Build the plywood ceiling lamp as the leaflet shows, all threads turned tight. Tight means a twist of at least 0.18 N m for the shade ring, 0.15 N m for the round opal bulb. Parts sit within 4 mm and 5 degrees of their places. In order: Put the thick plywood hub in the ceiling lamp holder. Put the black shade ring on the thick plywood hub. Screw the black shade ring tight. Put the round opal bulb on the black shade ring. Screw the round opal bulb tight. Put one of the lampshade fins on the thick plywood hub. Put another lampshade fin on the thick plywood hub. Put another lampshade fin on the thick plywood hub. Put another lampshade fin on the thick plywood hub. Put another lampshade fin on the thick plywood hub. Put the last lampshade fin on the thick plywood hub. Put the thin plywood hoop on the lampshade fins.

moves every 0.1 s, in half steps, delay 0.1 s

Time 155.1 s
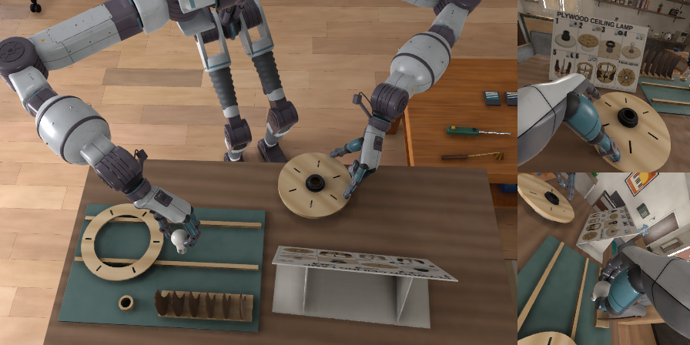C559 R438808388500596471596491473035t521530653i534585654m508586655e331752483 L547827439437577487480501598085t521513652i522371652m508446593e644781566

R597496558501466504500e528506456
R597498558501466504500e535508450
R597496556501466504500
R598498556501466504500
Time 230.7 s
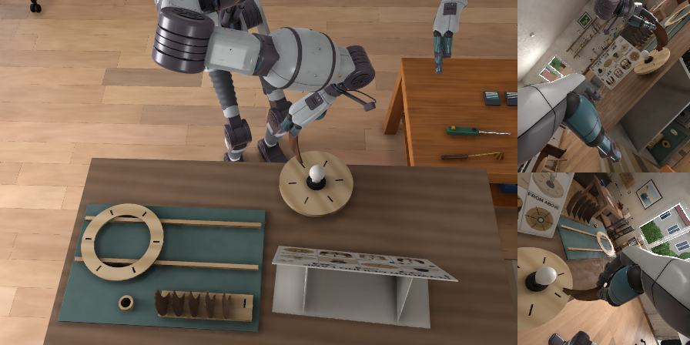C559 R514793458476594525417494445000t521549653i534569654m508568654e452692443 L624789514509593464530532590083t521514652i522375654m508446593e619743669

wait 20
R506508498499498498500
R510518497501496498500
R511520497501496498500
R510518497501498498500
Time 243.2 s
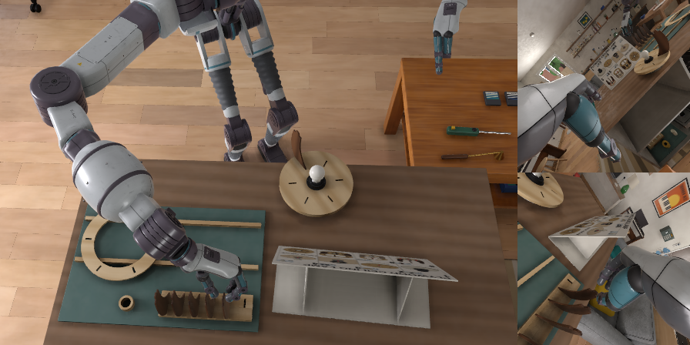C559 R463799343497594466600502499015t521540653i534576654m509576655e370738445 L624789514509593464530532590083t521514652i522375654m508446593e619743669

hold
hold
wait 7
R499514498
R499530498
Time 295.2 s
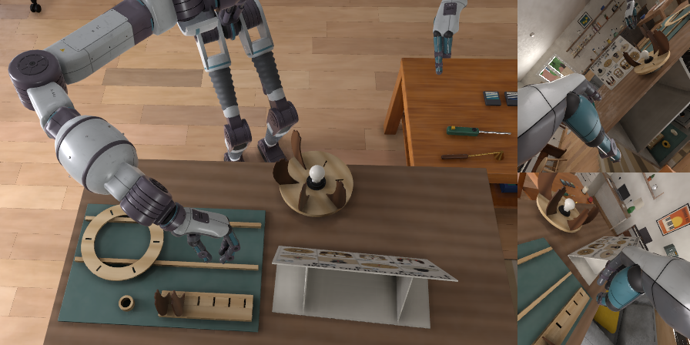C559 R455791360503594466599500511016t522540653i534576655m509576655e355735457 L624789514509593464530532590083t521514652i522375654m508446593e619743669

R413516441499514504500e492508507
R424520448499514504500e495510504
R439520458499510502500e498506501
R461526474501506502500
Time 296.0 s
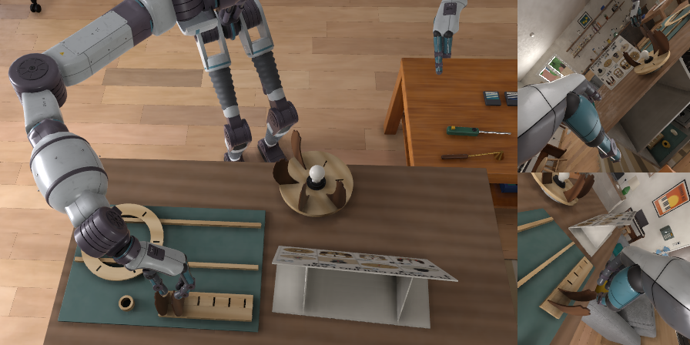C559 R432799345498594466600502499016t522540653i534576655m509576655e354738457 L624789514509593464530532590083t521514652i522375654m508446593e619743669

hold
hold
hold
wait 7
R498516499
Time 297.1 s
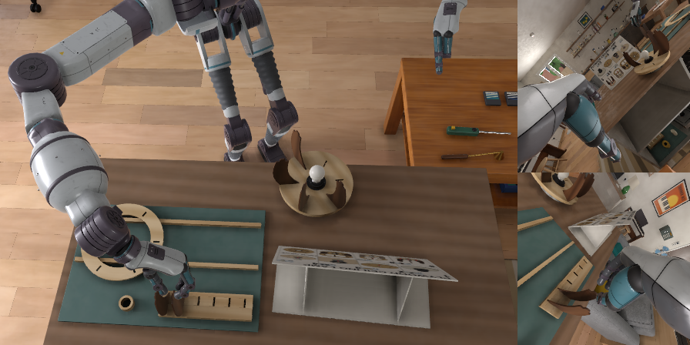C559 R432799346497594466600502499016t522540653i534576655m509576655e354738457 L624789514509593464530532590083t521514652i522375654m508446593e619743669

R496530499502500499500
R498540499
R499540498
R500536500
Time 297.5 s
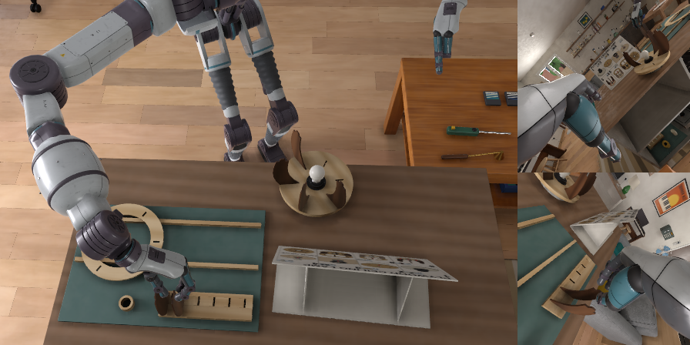C559 R432804346498594467600502499016t522540653i534576655m509576655e354740457 L624789514509593464530532590083t521514652i522375654m508446593e619743669

R500526500
R500516500
hold
hold
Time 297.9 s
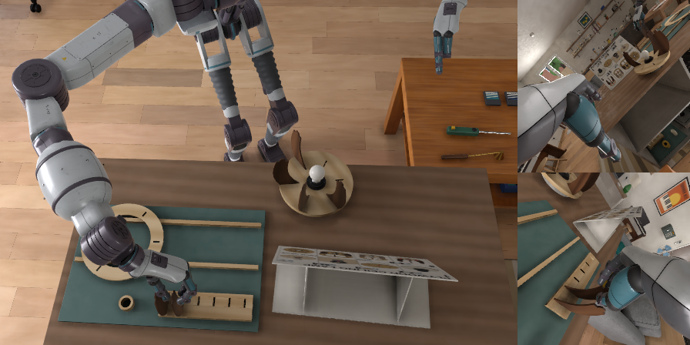C559 R432811345497594467600502499016t522540653i534576655m509576655e354742456 L624789514509593464530532590083t521514652i522375654m508446593e619743669

Rt500501500i499498500m500498500
Rt500505500i499494500m500494500
hold
Rt500504500i500494500m500494500
Rt500504500i500494500m500494500
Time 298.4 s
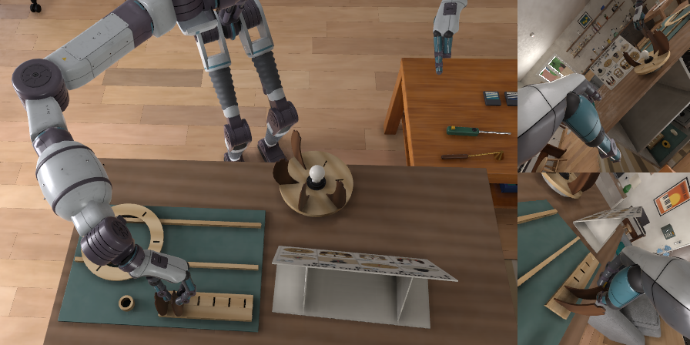C559 R432810345498594467600502499006t522544653i533571655m509571655e354742456 L624789514509593464530532590083t521514652i522375654m508446593e619743669

Rt500504500i500494500m500494500
Rt500502500i500497499
Rt500505498i499497498m499498498
Rt501511496i499495498m499496497
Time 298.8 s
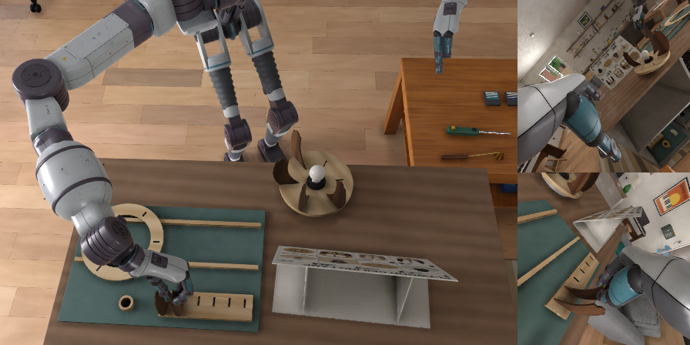C559 R432810345498594467600502499001t522545654i534567655m509566655e354742456 L624789514509593464530532590083t521514652i522375654m508446593e619743669

Rt502516494i498493497m499494496
Rt502514495
Rt501514495i498492497m499493497
R502500501i499492497
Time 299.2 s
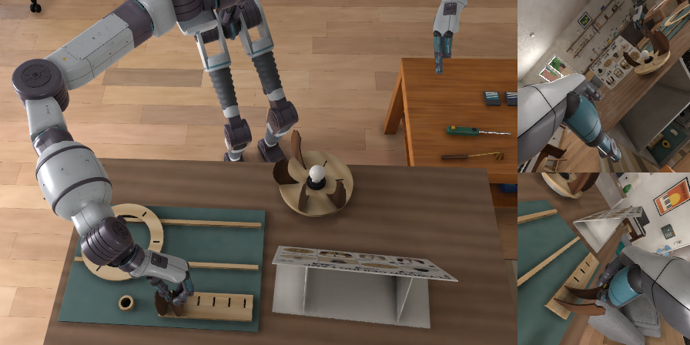C559 R432811345498594467600502499000t522547653i533567655m509566654e354742456 L624789514509593464530532590083t521514652i522375654m508446593e619743669

hold
R502500499
hold
hold
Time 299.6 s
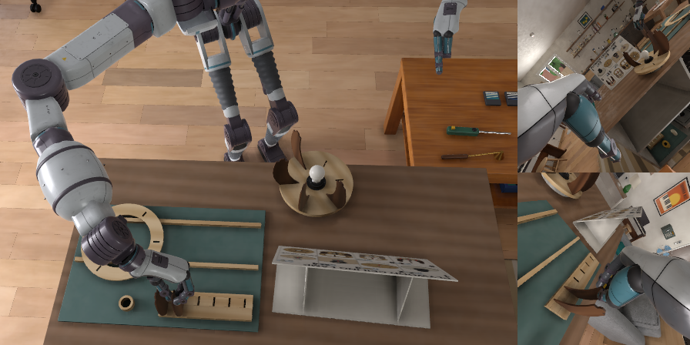C559 R432811345498594467600502499000t521547653i534567654m508566654e354742456 L624789514509593464530532590083t521514652i522375654m508446593e619743669

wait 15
R500482500e498490501
R501464502500498500500e499484504
R508458514500494500500e497482505
R518466530500490500500
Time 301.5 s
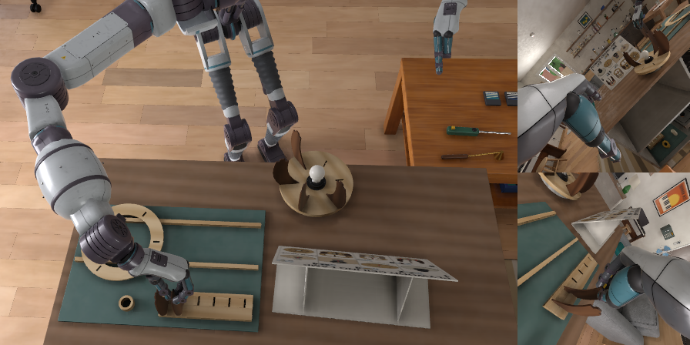C559 R432806346498594466600502500000t521547652i534566654m508566655e354739457 L624789514509593464530532590083t521514652i522375654m508446593e619742669

R534462550500482500500
R548458567502476499500
R554456575502472499500
R559456578501472498500e495488506
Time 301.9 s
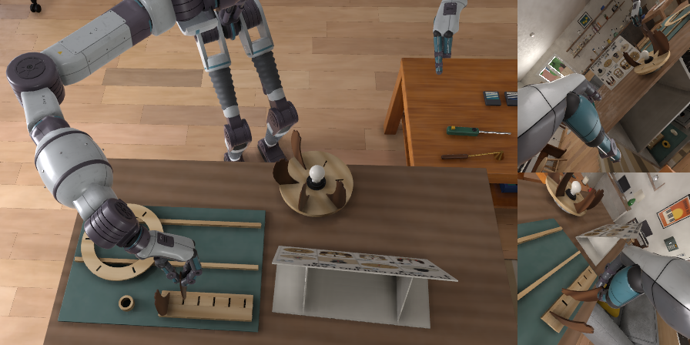C559 R439798355502594466599502512000t521547652i534566654m508566655e352739459 L624789514509593464530532590083t521514652i522375654m508446593e619743669

R562458579503472497500e497484505
R564456579504470499500
R566458578504470499500
R569458575502470499500
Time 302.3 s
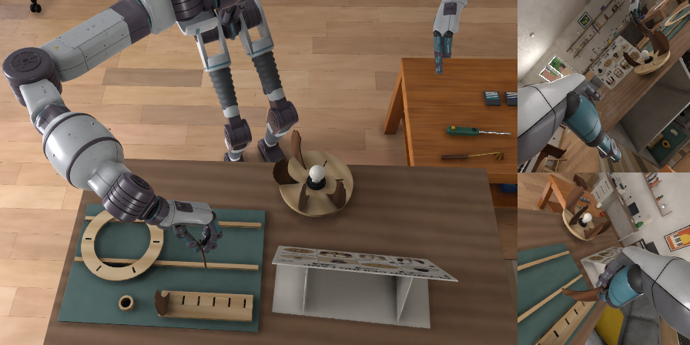C559 R455788374511594468594501535000t521547652i534566654m508566655e351736460 L624789514509593464530532590083t521514652i522375654m508446593e619743669

R570458573502470499500e519482486
R570458573503470497500e521478485
R572460572503472497500e526478482
R574462572502472499500e534480475
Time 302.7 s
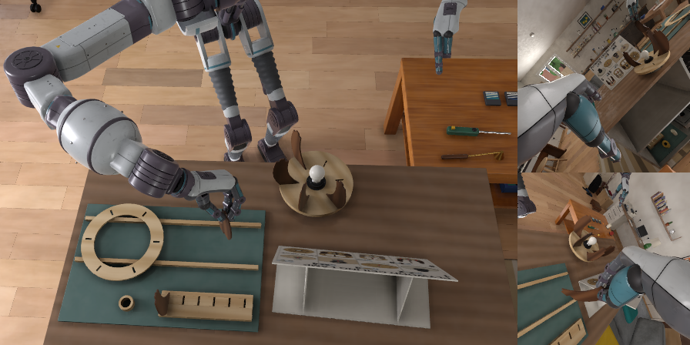C559 R468780388518594471585500552000t521547652i534566654m508566655e354733458 L624789514509593464530532590083t521514652i522375654m508446593e619743669

R576464571502470499500e539482471
R577466568504470499500e543480470
R581466565503472497500e551476468
R582468565501472498500e557476466
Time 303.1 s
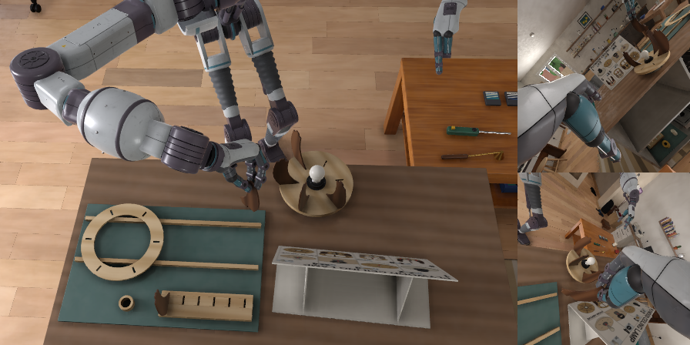C559 R484771404524594477572499569000t521547652i534566654m508566655e362728453 L624789514509593464530532590083t521514652i522375654m508446593e619743669

R584470564502470499500e562478464
R586474562502470499500e567476465
R587480559502472499500e574482463
R590482556501472498500e579484464
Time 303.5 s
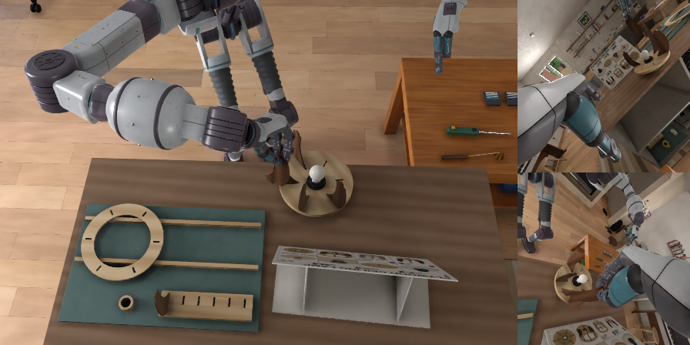C559 R503765418529594483556498583000t521547652i534566654m508566655e375723445 L624789514509593464530532590083t521514652i522375654m508446593e619743669

R593490553501472498500e587488463
R595500551501472498500e594490465
R598512548501472498500e598498466
R596524542502470499500e607504467
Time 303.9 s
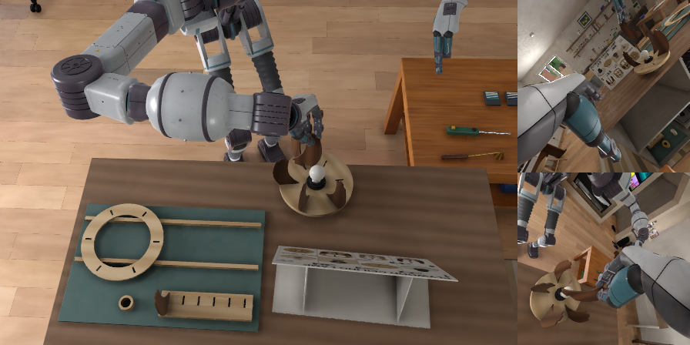C559 R523763430533594490537497593000t521547652i534566654m508566655e394720437 L624789514509593464530532590083t521514652i522375654m508446593e619743669

R592542535502470499500e604518470
R583560527501472498500e599530474
R568576517501474496500e583540479
R551586510499474496500e568546483
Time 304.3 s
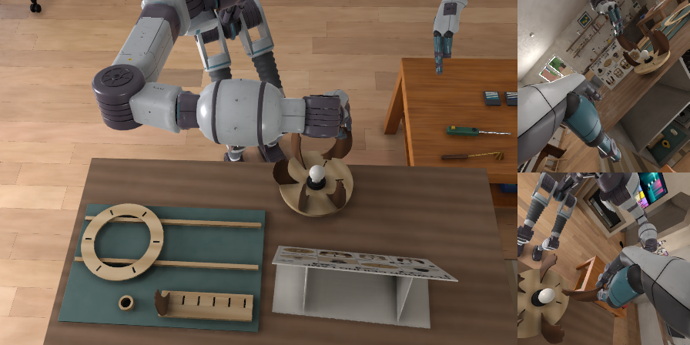C559 R545773438535594500513495599000t521547652i534566654m508566655e421725430 L624789514509593464530532590083t521514652i522375654m508446593e619743669

R532584503499476498500e557546487
R517572501499480498500i498491497e539538490
R508554500499486498500
R502540499500492500500
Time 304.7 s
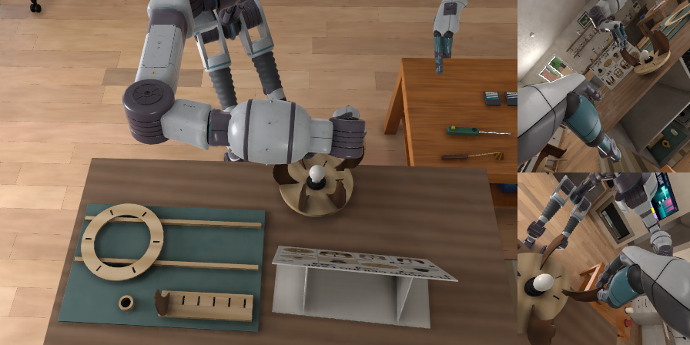C559 R551790439536593506497495600000t521547652i534566654m508566655e430734428 L624789514509593464530532590083t521514652i522375654m508446593e619743669

R500518500
hold
hold
hold
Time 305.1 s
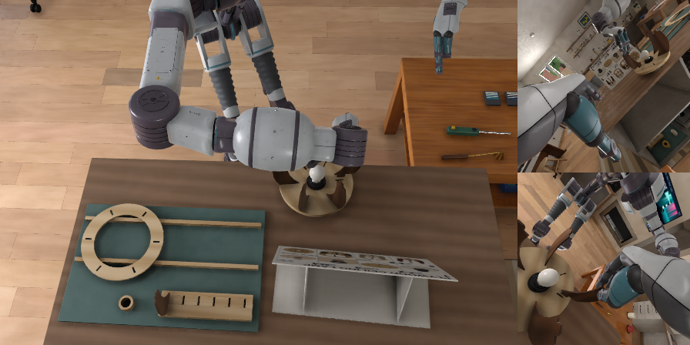C559 R551794439536593507494495600000t521547653i534566655m508566655e430736427 L624789514509593464530532590083t521514652i522375654m508446593e619743669

hold
hold
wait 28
R499508496502498501500
R500516494503498503500
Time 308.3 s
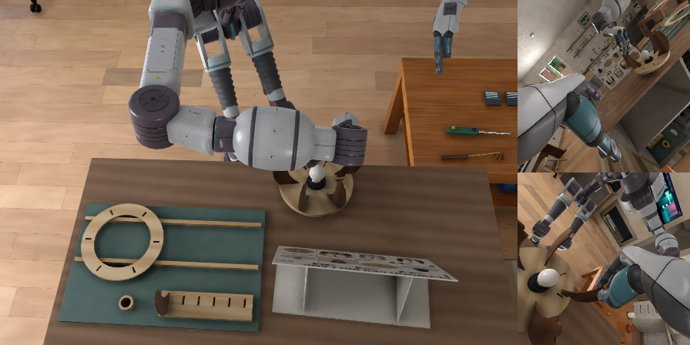C559 R551794439535593506494495600000t521547653i534566655m508566655e430736427 L624789514509593464530532590083t521514652i522375654m508446593e619743669

R500520492503500503500
R500518492503500503500
R499512496e506500500
R501506502
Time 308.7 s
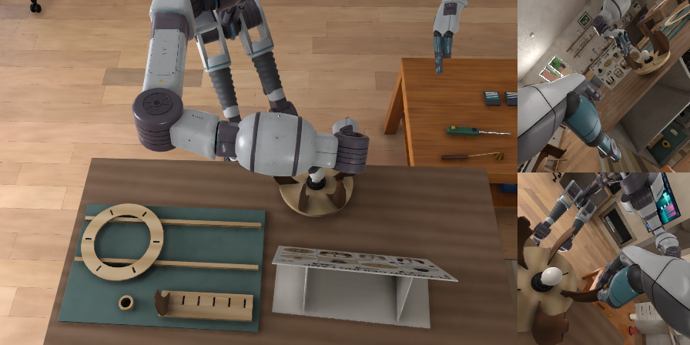C559 R551798438533594510494492599000t521547653i534566655m508566655e432738427 L624789514509593464530532590083t521514652i522375654m508446593e619743669

R502504501
R501508502
R502504501
R501504502
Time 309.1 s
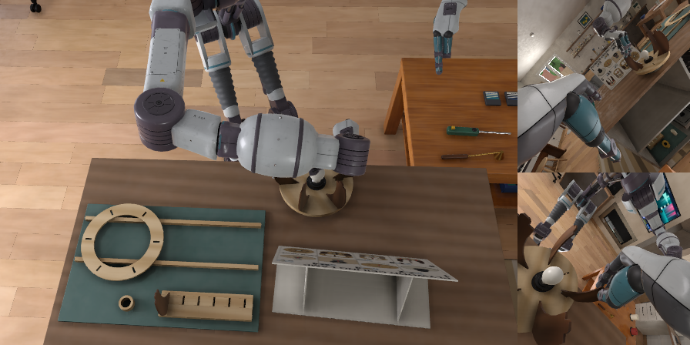C559 R552799438533594509494492600000t521547653i534566655m508566655e433738427 L624789514509593464530532590083t521514652i522375654m508446593e619742669

R501506502
R500506500
R500504500
hold
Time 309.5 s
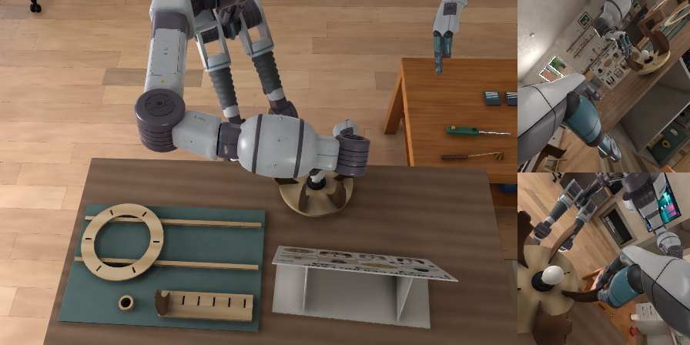C559 R552800438533594509494492600000t521547653i534566655m508566655e433739427 L624789514509593464530532590083t521514652i522375654m508446593e619742669

hold
hold
hold
hold
hold
hold
hold
hold
hold
Rt503514496
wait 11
R500506500
R500512500
R500514500
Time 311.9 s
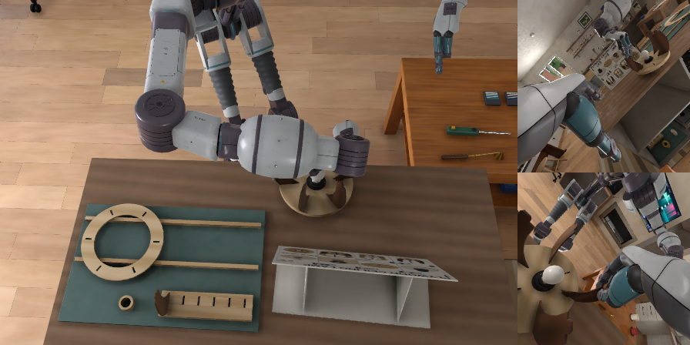C559 R552801438533594509494492600000t521547653i534566655m508566655e433740427 L624789514509593464530532590083t521514652i522375654m508446593e619742669

R500512500t502511496i498494497m500495497
Rt501504499i499498499m500498499
Rt500499500i500501500m500501500
hold
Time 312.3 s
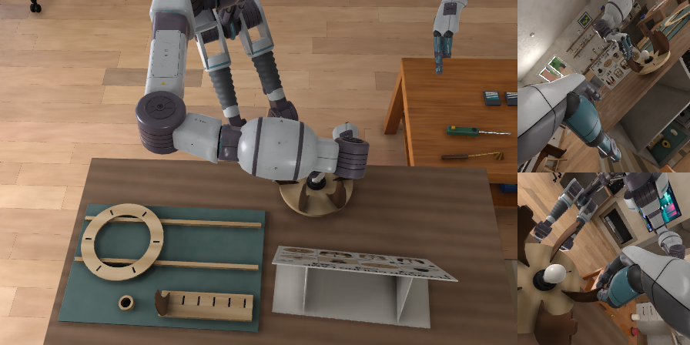C559 R552803439533594509494492600000t521546653i533566654m509567655e433741427 L624789514509593464530532590083t521514652i522375654m508446593e619742669

Rt500499500i500501500m500501500
Rt500499500i500501500m500501500
Rt501497500i500503500m500503500
Rt501493500i500508500m500508500
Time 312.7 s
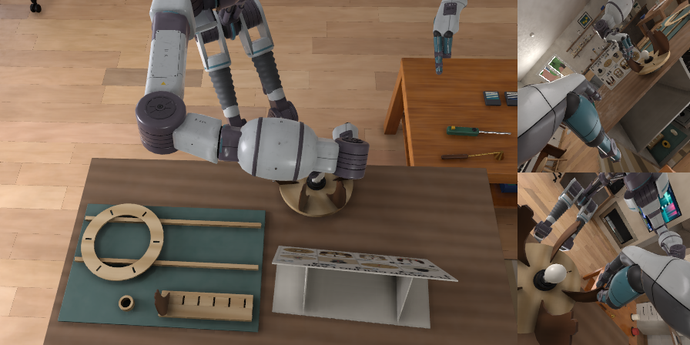C559 R552803438533594509494492600003t521544653i534568655m509568655e433741427 L624789514509593464530532590083t521514652i522375654m508446593e619742669

Rt500494500
Rt500497500
Rt500501500
hold
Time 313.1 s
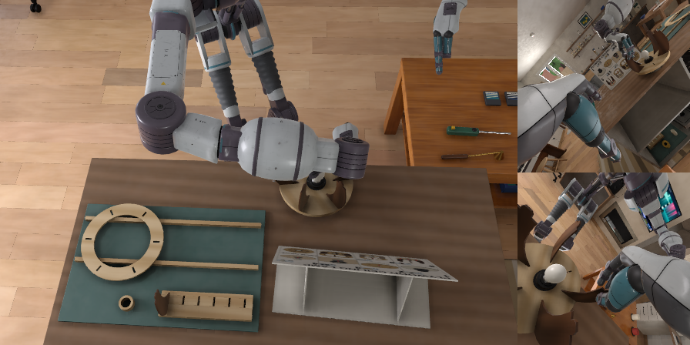C559 R552803438533594509494492600017t522538653i534575655m509576655e433741427 L624789514509593464530532590083t521514652i522375654m508446593e619742669

hold
hold
hold
hold
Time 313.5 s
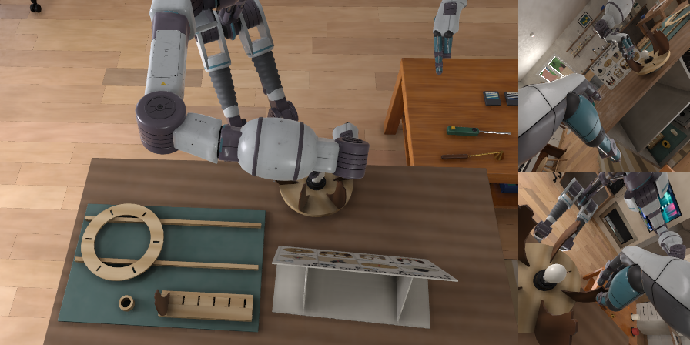C559 R552803438533594509494492600015t522540653i534575655m509576655e433741427 L624789514509593464530532590083t521514652i522375654m508446593e619742669

R500478500e498486501
R500458500e501472502
R496446499e497470503
R489444493500502500500e489472503
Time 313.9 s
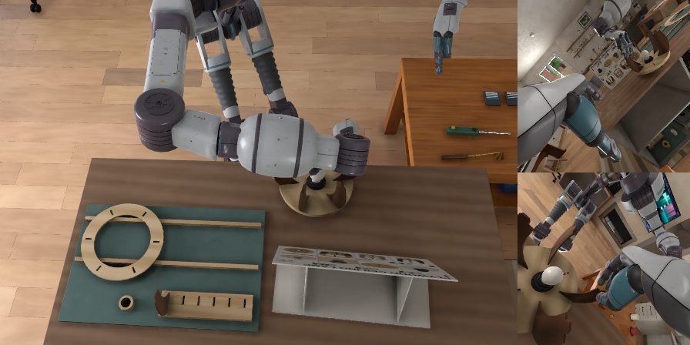C559 R551795438533594509494493600015t522540653i534576655m509576655e432736427 L624789514509593464530532590083t521514652i522375654m508446593e619743669

R466460477500510500500e459480502
R444470461500520500500e428484503
R424480448498528501500e404492508
R415484440498530499500e396494515
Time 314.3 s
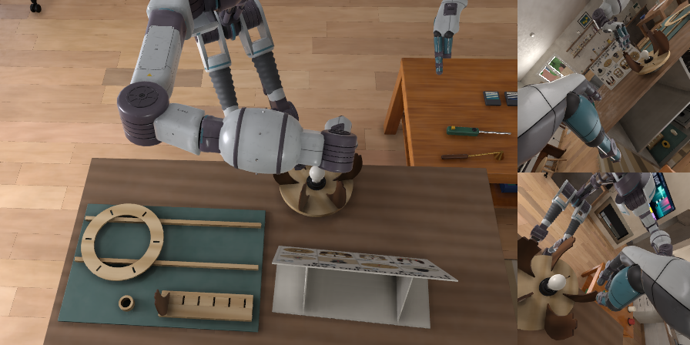C559 R543789432534594505504493600015t522540653i534576655m509576655e424734428 L624789514509593464530532590083t521514652i522375654m508446593e619744669

R410498439500532500500e397498519
R412498439498532501500e402502521
R412500439498532501500e402500528
R413504441498532501500e407500530
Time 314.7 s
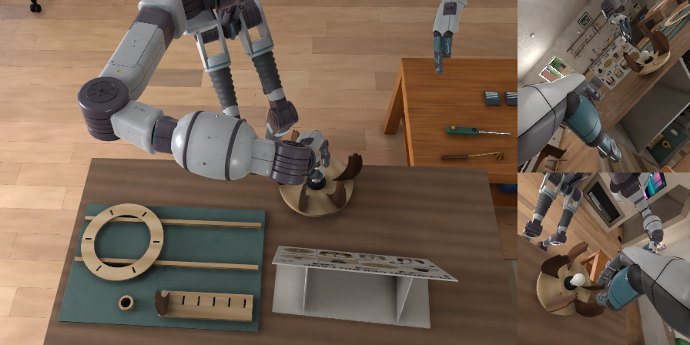C559 R524788419534594495528495596015t522540653i534576655m509576655e402733432 L624789514509593464530532590083t521514652i522375654m508446593e619742669

R412502439498532501500e415506530
R412500439498532501500e420504533 Le500498500
R412506439498532501500e423502536
R412506439499534502500e428504537
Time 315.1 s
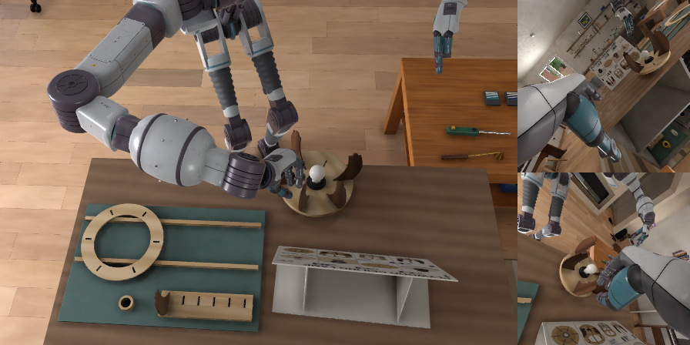C559 R502789404531594485553496585015t522540653i534576655m509576655e379734440 L624790514509593464530532590083t521514652i522375654m508446593e619743669

R414498438499534502500e434502537
R415504440498532501500e440506535
R415508440499532502500e445512533
R414504438497532503500e448508535
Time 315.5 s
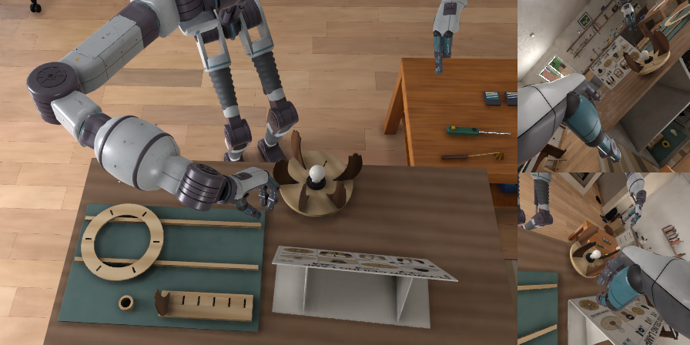C559 R486789392527594478570497572015t522540653i534576655m509576655e369735446 L624789514509593464530532590083t521514652i522375654m508446593e619743669

R412508439497532503500e454504533
R414502438498532501500e457504532
R414504438499534502500e464504528
R414506438499534502500e466506527
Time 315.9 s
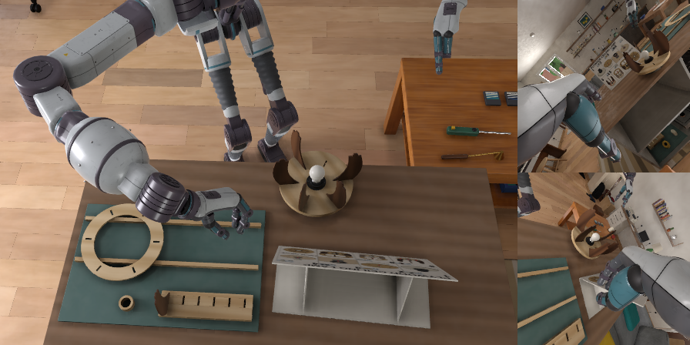C559 R464791377518594472587499550015t522540653i534576655m509576655e357736455 L624789514509593464530532590083t521514652i522375654m508446593e619743669

R414504438497532503500e468508526
R414506438499532502500e472506525
R416506438499532502500e479506519
R416508438499532502500e484502515
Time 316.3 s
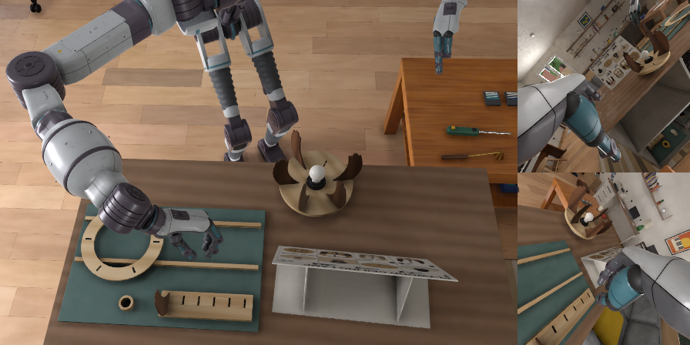C559 R447792365510594468595500530015t522540653i534576655m509576655e353737458 L624789514509593464530532590083t521514652i522375654m508446593e619743669

R416512438497532503500
R422514442497532503500
R432516449499528502500
R445520458499522502500
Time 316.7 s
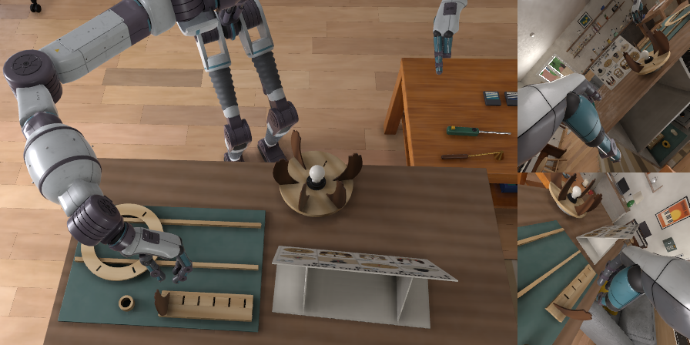C559 R429794352501594466600501507015t522540653i534576655m509576655e350739461 L624789514509593464530532590083t521514652i522375654m508446593e619743669

R464524471499514502500e499500502
R481522485
R492512494
hold
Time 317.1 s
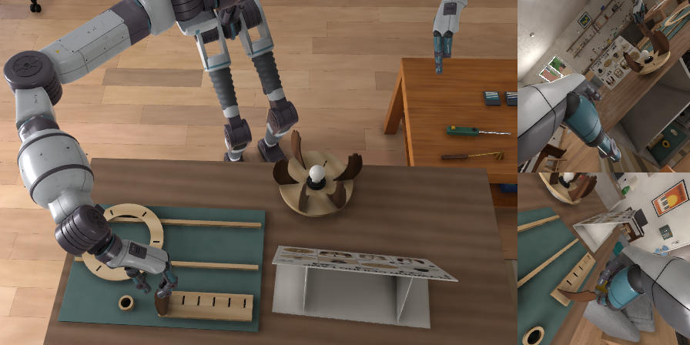C559 R422799347497594466600502499015t522540653i534576655m509576655e349740461 L624789514509593464530532590083t521514652i522375654m508446593e619742669

hold
hold
hold
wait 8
R501516498499500498500
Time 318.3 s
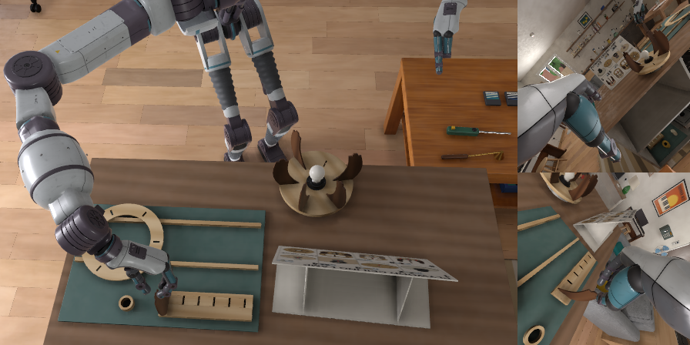C559 R422799347497594466600503499015t522540653i534576655m509576655e349740461 L624789514509593464530532590083t521514652i522375654m508446593e619742669

R501530496
R499540496
R499542498
R500538500500502500500
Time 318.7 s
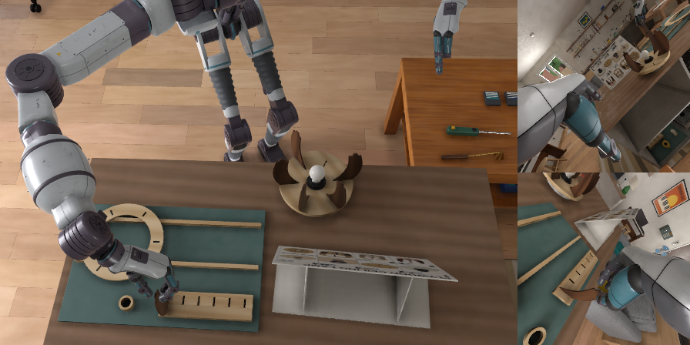C559 R422807346498594466600502499015t522540653i534576655m509576655e350742460 L624789514509593464530532590083t521514652i522375654m508446593e619742669

R500530500
R500516500500500500500
hold
hold
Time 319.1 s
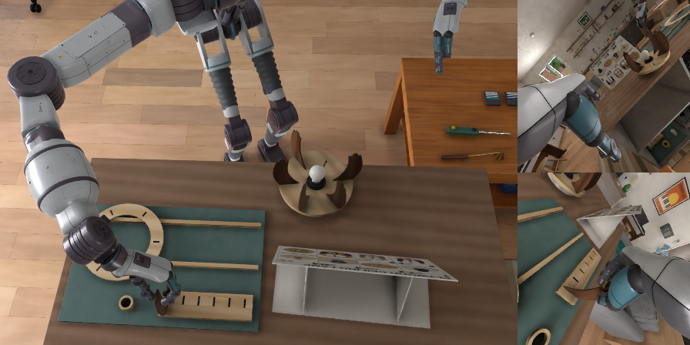C559 R422811346498594466600502498015t522540653i534576655m509576655e350744460 L624789514509593464530532590083t521514652i522375654m508446593e619742669

Rt500501500i500498500m500498500
Rt500505500i500495500m500494500
Ri500495500
Rt500504500i500495500m500494499
Rt500504500i500495500m500494499
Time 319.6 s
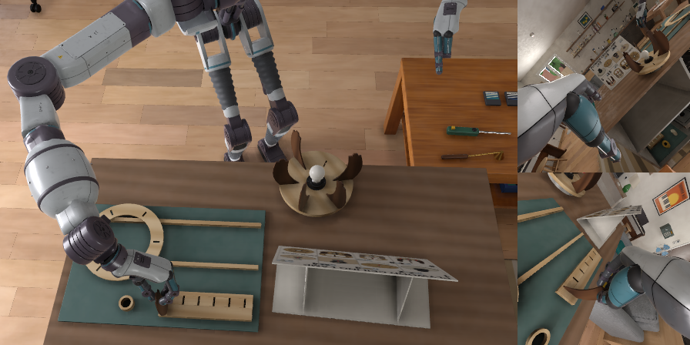C559 R422811346498594466600502498005t522544653i534571655m509570655e350744460 L624789514509593464530532590083t521514652i522375654m508446593e619742669

Rt500504500i500495500m500495500
Rt500502500i500495500
Rt500505498i499498499m500499499
Rt501511496i498496497m500497497
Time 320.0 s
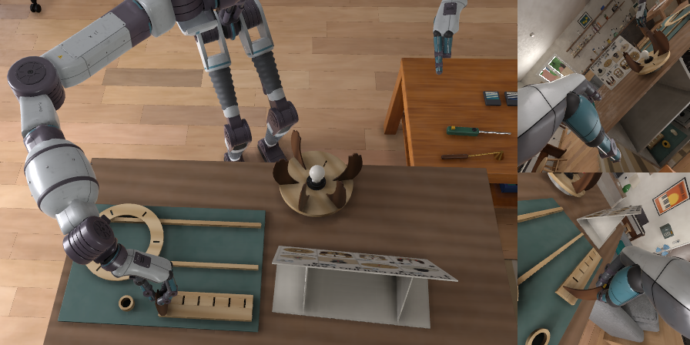C559 R422811346498594466600502498001t522545654i534567655m509566655e350744460 L624789514509593464530532590083t521514652i522375654m508446593e619742669

Rt501516494i498494497m500495496
Rt501514495
Ri499492497m499494497
R502500501
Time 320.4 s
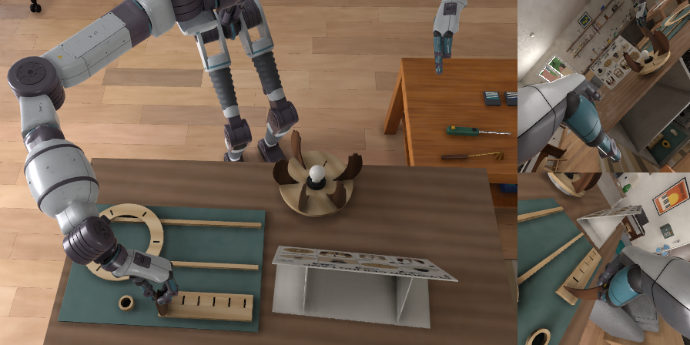C559 R422811346498594466600502498000t522548652i533567655m509567654e350744460 L624789514509593464530532590083t521514652i522375654m508446593e619742669

hold
R502500499i498493498
hold
hold
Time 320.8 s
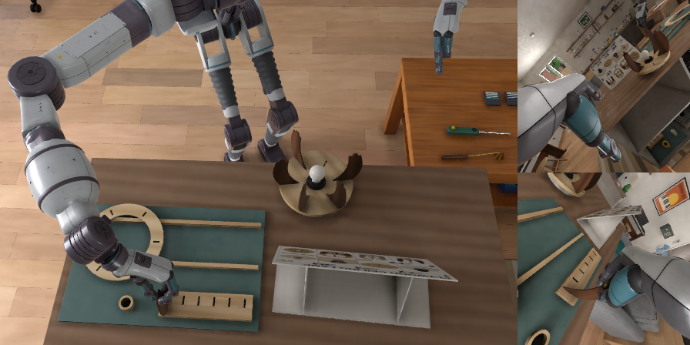C559 R422811346498594466600502498000t522547652i533567655m509567654e350744460 L624789514509593464530532590083t521514652i522375654m508446593e619742669

hold
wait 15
R500478500e498488501
R501454502500498500500e501484502
R510436514498486499500e499482502
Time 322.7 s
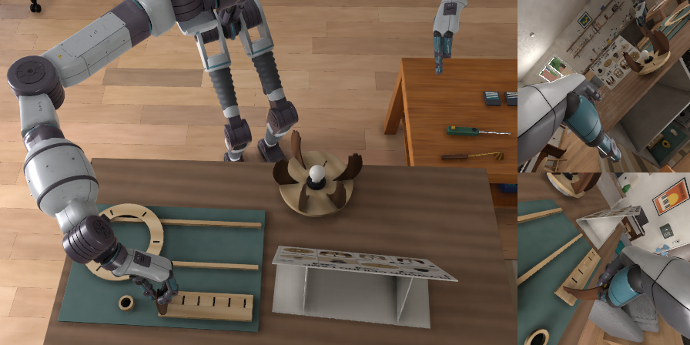C559 R422806346498594466600502499000t521547652i533567655m509567654e350742460 L624789514509593464530532590083t521514652i522375654m508446593e619742669

R521432527496472499500
R535434540494464500500
R544450549494462502500
R552460555494462502500
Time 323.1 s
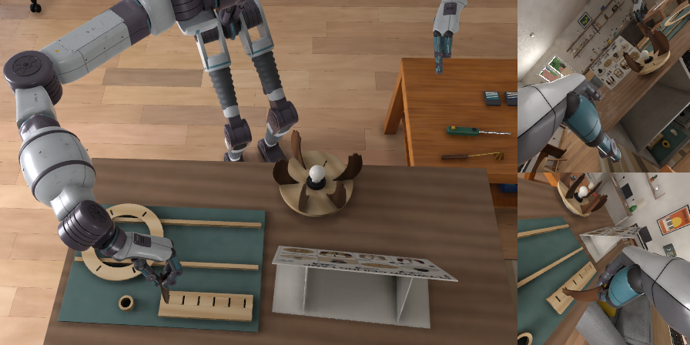C559 R428794352506592462598502519000t521547652i533567655m509567654e349740461 L624789514509593464530532590083t521514652i522375654m508446593e619742669

R555464556496462499500e504486499
R557468558496462499500
R558470560496462501500
R558476562499462502500
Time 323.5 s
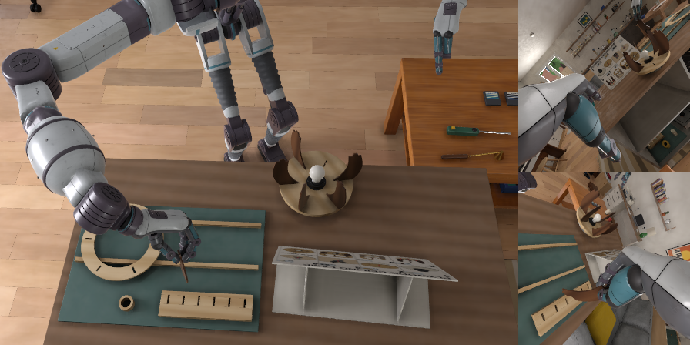C559 R440786364516591461589504545000t521547652i533567655m509567654e349738462 L624789514509593464530532590083t521514652i522375654m508446593e619743669

R558480560499462502500
R560480559498462501500e518490484
R560480561501460502500e522484483
R562480560502460501500e528486477
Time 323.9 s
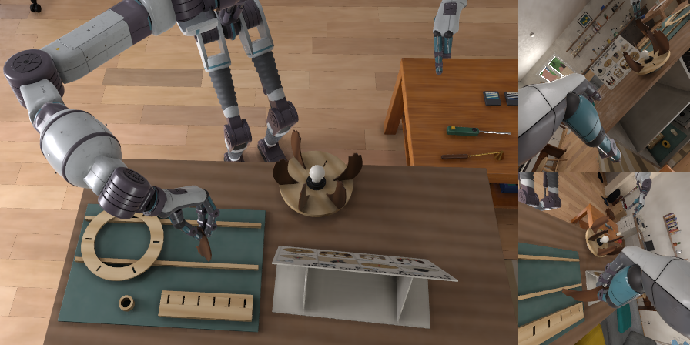C559 R455781379526590465570507571000t521547652i533567655m509567654e353736458 L624789514509593464530532590083t521514652i522375654m508446593e619742669

R562484560502462501500e534486473
R562484560503462503500
R562486560503462503500
R562484560501460502500
